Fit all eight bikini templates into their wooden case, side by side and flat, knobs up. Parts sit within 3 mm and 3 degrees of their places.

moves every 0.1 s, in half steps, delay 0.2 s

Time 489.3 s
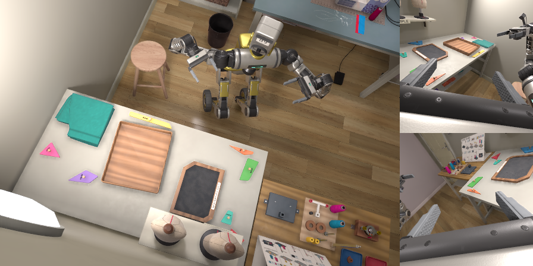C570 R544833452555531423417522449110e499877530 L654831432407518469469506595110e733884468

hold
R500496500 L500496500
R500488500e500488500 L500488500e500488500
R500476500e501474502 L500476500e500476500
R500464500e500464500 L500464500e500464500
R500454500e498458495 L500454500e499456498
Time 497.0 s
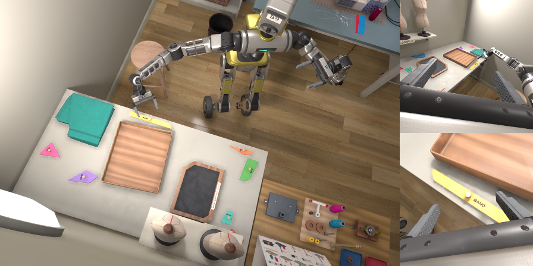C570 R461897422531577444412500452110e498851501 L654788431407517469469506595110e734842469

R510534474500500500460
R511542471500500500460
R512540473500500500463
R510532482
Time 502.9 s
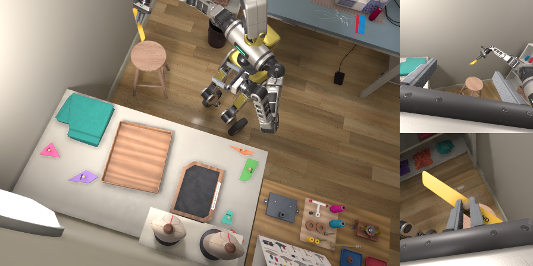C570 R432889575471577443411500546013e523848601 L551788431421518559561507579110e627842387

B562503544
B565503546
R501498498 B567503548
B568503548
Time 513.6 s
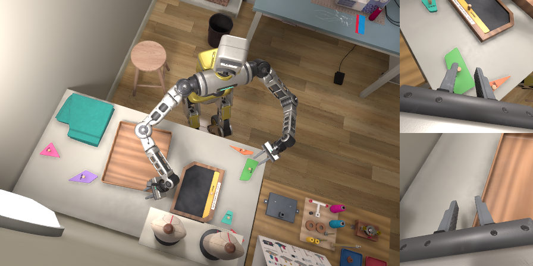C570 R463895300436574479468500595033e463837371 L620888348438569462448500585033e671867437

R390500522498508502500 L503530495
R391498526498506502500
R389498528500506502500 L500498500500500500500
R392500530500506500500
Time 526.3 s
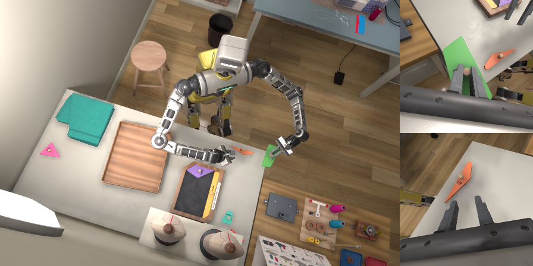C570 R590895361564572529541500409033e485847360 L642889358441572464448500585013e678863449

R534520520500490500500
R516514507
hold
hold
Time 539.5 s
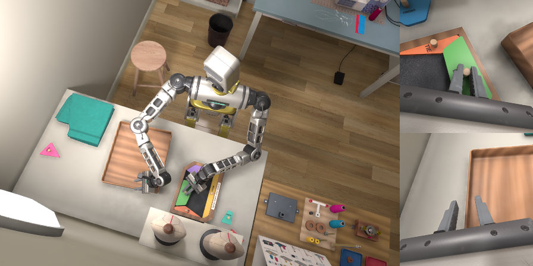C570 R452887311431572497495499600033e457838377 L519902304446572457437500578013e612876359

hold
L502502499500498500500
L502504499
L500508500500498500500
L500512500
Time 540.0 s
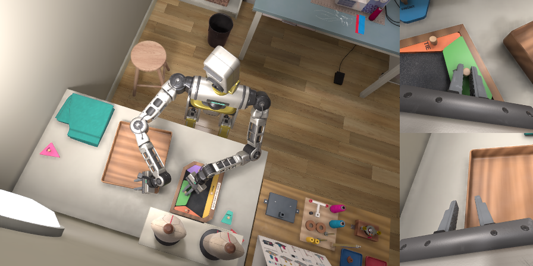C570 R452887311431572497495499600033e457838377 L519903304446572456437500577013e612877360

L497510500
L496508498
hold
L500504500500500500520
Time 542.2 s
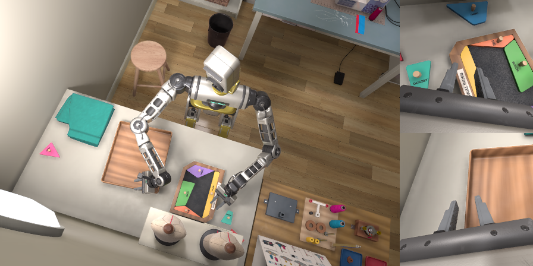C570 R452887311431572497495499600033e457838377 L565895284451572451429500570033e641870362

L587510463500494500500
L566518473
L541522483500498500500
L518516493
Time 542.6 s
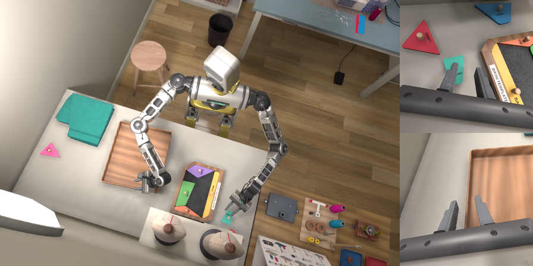C570 R452887311431572497495499600033e457838377 L582896277453572449426500567033e648868364

hold
L500500500
hold
L499502498
L491516489499498498500
L482530479
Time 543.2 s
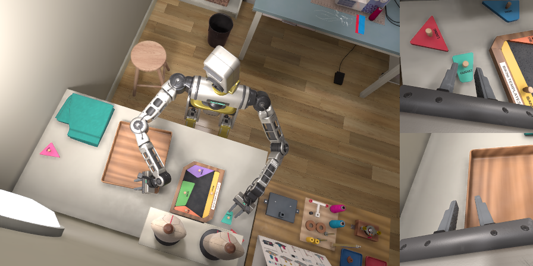C570 R452887311431572497495499600033e457838377 L585899276453572449426500567033e649867365

L481536477
L484534482
L490526488
L494516492
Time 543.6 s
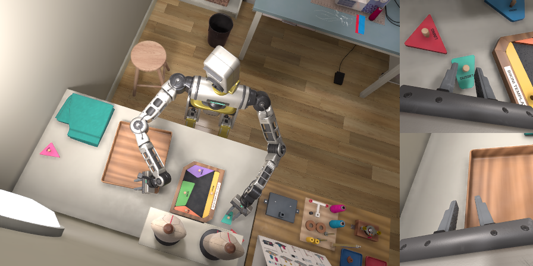C570 R452887311431572497495499600033e457838377 L582905272454572448425500566033e643869362

L496508495
hold
hold
L500500500500500500467
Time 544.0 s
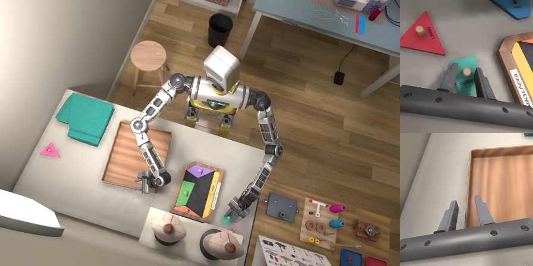C570 R452887311431572497495499600033e457838377 L581908270454572448425500566033e641870362

hold
hold
hold
hold
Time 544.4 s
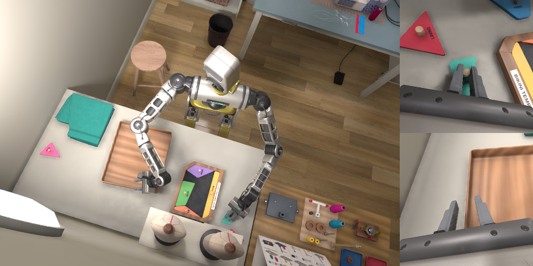C570 R452887311431572497495499600033e457838377 L581908270454572448425501566013e641870362

hold
L501470502
L502438506
L517420523500508500500
L533424545500518500500
L551444567501524502500
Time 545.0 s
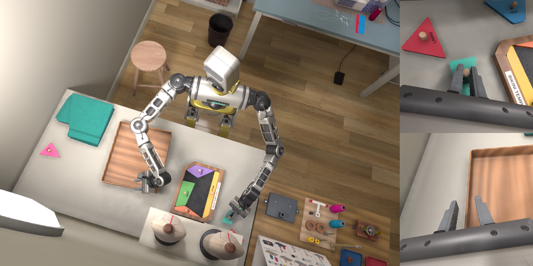C570 R452887311431572497495499600033e457838377 L581902271454572448425501566013e643868361

L556468578501528502500
L547484568500526500500
L534492550502520499500
L519498526
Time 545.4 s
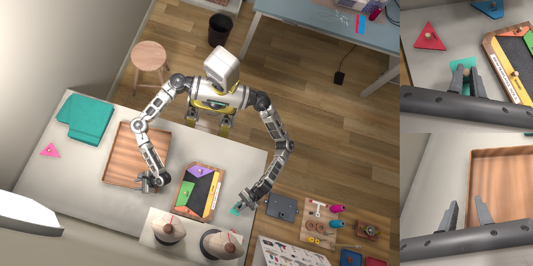C570 R452887311431572497495499600033e457838377 L590890283447572455436501577013e658863368

hold
L500500500
hold
hold
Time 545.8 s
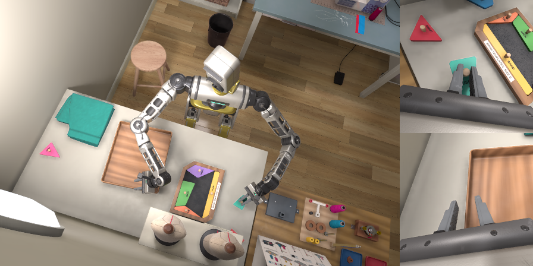C570 R452887311431572497495499600033e457838377 L595888290443572461443500582013e663861372

B499500494
B498500484
B496500473
R499500501 L497500500 B495500462
B494500452
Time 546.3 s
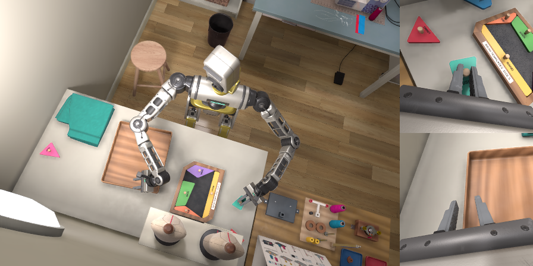C570 R448887315431572499498499600033e455838382 L591888289442572463446500584013e661861369

R497500503 L497500500500502500500 B493500444
B491501436
R499500502 B491501430
B490501426
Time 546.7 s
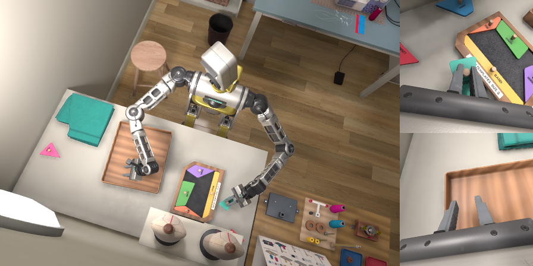C570 R431887337431572510513499599033e448838404 L568889289437572472460500592013e648861356

B490501423
L499498502 B490501422
B490500422
R500500500 B490500424
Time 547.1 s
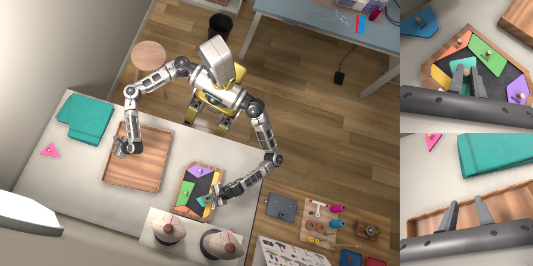C570 R415887368435572523532499595033e445838427 L540889294433572486479500598013e634861345

L500500500 B491501428
L501500498499500502500 B492501434
B492500441
B493500449
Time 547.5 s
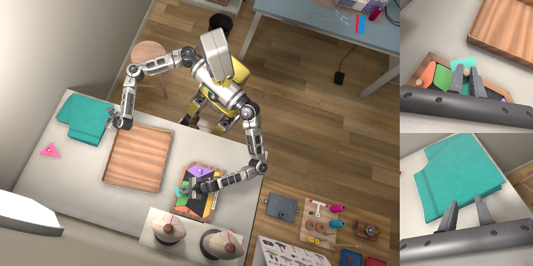C570 R404887407442572537553499585033e446838458 L509888307431572501502500600013e612861335

R500500500 L502500500 B495500458
R500500496 B496500469
R500500496 L502500498 B497500480
B499500491
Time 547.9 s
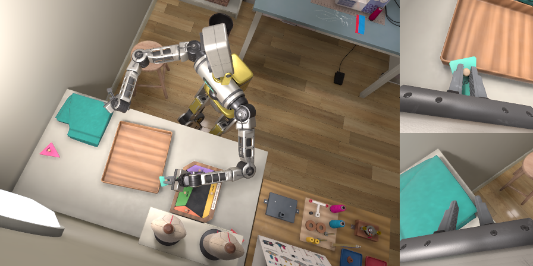C570 R402887437449572547567499574033e453838481 L488889321432572513519501598013e594861330

R500498498 L502500498500498500500
hold
R500500498
hold
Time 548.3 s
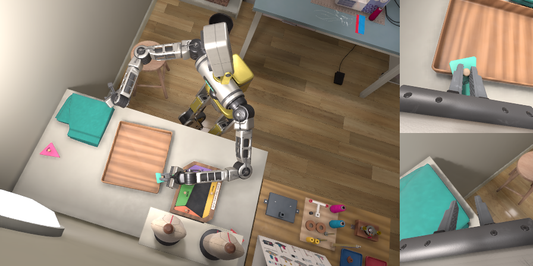C570 R402887441450572548569499573033e454838482 L486889323432572514521501598013e593861330

hold
L524502503500508500500
L550504507500518500500
L574506510500528500500
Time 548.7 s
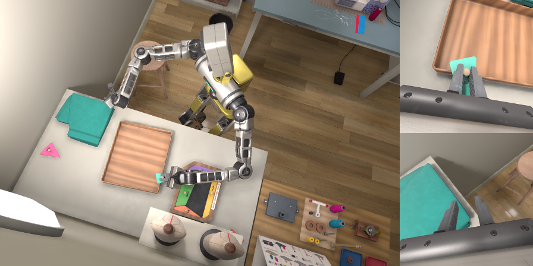C570 R402887441450572548569499573033e454838482 L486889323432572515522500598013e594860330

L585508513500532500500
L591510513500534500500
L593512515500536500500
L591516515500536500500
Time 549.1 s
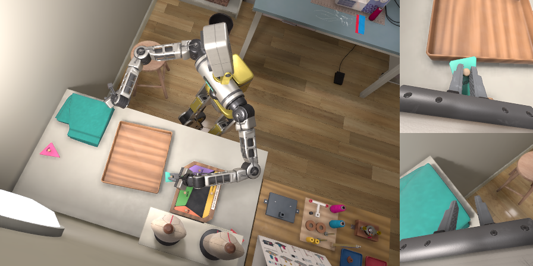C570 R402887441450572548569499573033e454838482 L503890325436572528541501591013e609855330

L585522513500532500500
L562534509500524498500
L538544506500514498500
L516542503500506500500
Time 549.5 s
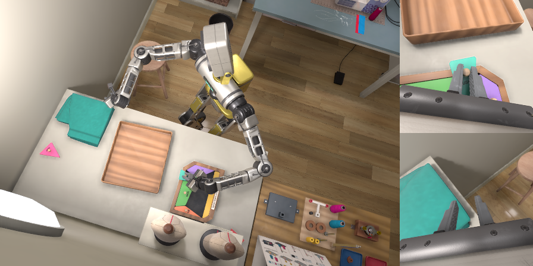C570 R402887441450572548569499573033e454838482 L522894328445572542562501579013e619848331

L504532500
L500518500
hold
hold
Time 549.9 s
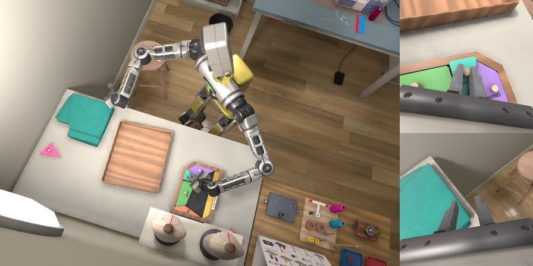C570 R402887441450572548569499573033e454838482 L525902329447572545565501576013e619850332

hold
L502500498
L504504496
L502508498
L500512500
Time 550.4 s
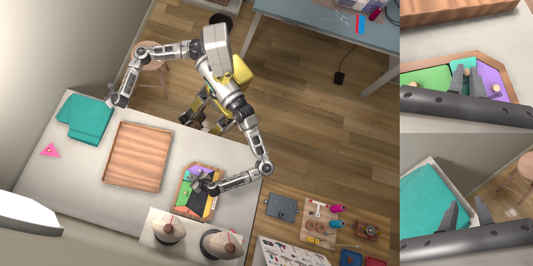C570 R402887441450572548569499573033e454838482 L525903328447572545565501576013e619850332

L498512500
L498508500
L498504500
L498504500502500498520
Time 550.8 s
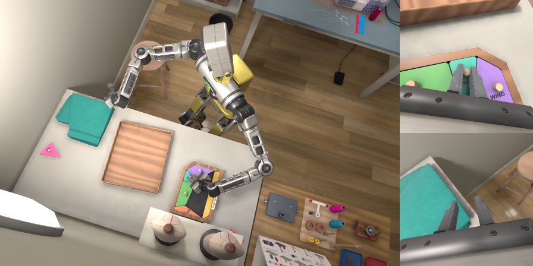C570 R402887441450572548569499573033e454838482 L525905328447572545565501576013e619851333

hold
L500500500500500500500
hold
hold
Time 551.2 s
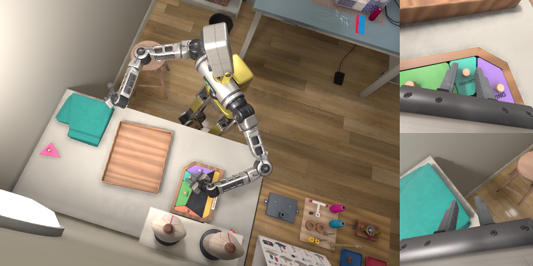C570 R402887441450572548569499573033e454838482 L525906328447572545565500576033e618852333

hold
L500472496500498500500
L503446488500494500500
L506448456498482500500
L510466424500470498500
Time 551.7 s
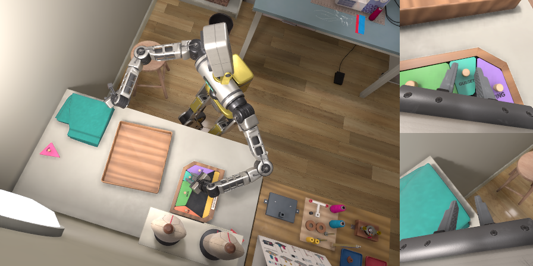C570 R402887441450572548569499573033e454838482 L525901327447572544564501577033e620848332

L513482411500464498500
L513492411500462498500
L515500413498462498500
L517500417498462498500
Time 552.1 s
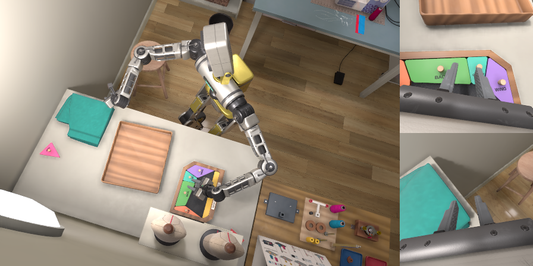C570 R402887441450572548569499573033e454838482 L527895314440573533549500587033e621843331

L516500421498462498500
L518500423498462498500
L518502425500462498500
L520502429500462498500
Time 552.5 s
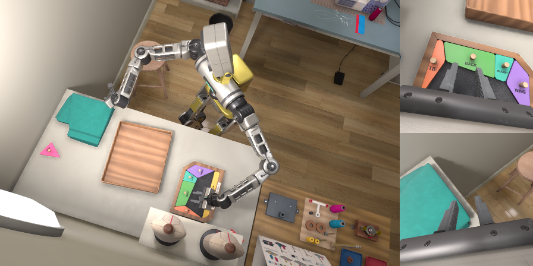C570 R402887441450572548569499573033e454838482 L531895294434574512519500598033e623840331

L520500433500464498500
L522500435498464498500
L523510439500462498500
L523518441500462498500
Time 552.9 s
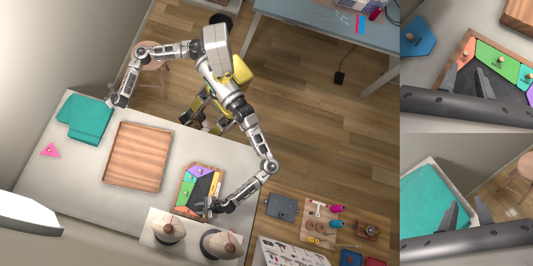C570 R402887441450572548569499573033e454838482 L535895280434575496494500600033e622840331

L523526443500462498500
L525530447500462498500
L527526451500462498500
L529518453500462498500
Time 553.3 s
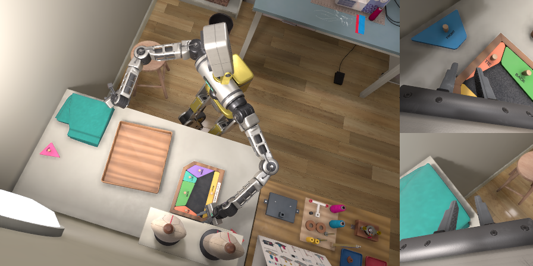C570 R402887441450572548569499573033e454838482 L540899266440576476463500593033e621842331

L528510457500462498500
L528504459500462498500
L530500462502462498500
L532500466502462498500
